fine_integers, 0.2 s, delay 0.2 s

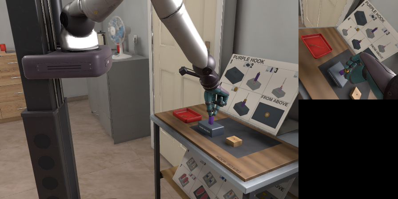R 544 -5 98, -2 0 -100, 69 73 -2, 6, tips 15 36 124, 24 60 125, 5 55 125, -11 43 56, -22 42 51. Base. Camera 274 -898 461, 3 95 -32, 100 -4 -3
54445,-484,9844,-11585,-29023,184,603,1455,3619,12398,2367,5974,12458,540,5469,12472,-1059,4292,5599,-2212,4165,5090,0,0,0

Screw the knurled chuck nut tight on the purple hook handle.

54358,-508,10056,-16598,-26665,-6,0,1916,4742,12056,2239,5447,12287,568,5388,12480,-1035,4278,5583,-2171,4165,5083,-11,7,4
